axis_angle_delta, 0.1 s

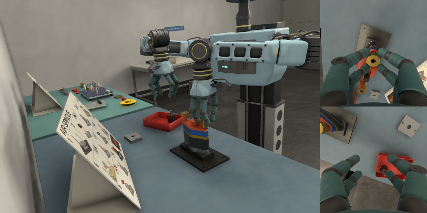R 442 -120 1062, 0 0 -100, 33 -95 0, 50, tips 18 -33 131, 19 33 131, -19 33 131, -19 -33 131. L 486 126 1018, 0 0 -100, 98 17 0, 14, tips 19 15 131, 19 -15 131, -19 -15 131, -19 15 131. Base. Camera 1025 597 1297, -58 -76 -30, -77 63 -11

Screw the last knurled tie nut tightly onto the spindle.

right position: 0.0 0.0 0.0; gripper: 5.1; thumb: 0.0 -0.1 0.0; index: 0.0 0.1 0.0; middle: 0.0 0.0 0.0; ring: 0.0 0.0 0.0
left position: 0.0 0.0 0.0; rotation: 0.00 0.00 1.00 38.5; gripper: 1.4; thumb: 0.0 0.0 0.0; index: 0.0 0.0 0.0; middle: 0.0 0.0 0.0; ring: 0.0 0.1 0.0
base: 0.0 0.0 0.0
